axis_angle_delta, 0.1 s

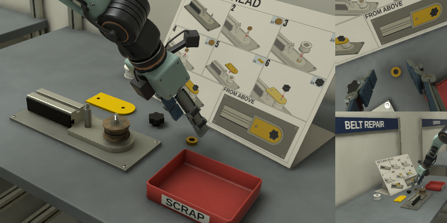R 584 -151 59, 52 -14 -84, -26 -96 0, 65. Camera -69 -547 504, 72 49 -49, 58 -81 5

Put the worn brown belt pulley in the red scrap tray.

position: -2.2 2.8 2.3; rotation: 0.00 0.00 1.00 2.0; gripper: 7.2
